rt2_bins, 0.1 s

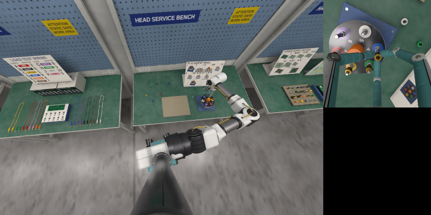R 431 -630 147, 1 0 -100, 97 -26 1, 10, tips 0 -10 199, 11 6 199, -9 5 199. Base. Camera 29 -28 1179, 35 -9 -93, -26 -96 -1

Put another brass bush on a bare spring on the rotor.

0 128 128 127 128 128 128 255 128 128 128 128 128 128 128 128 128 128 128 128
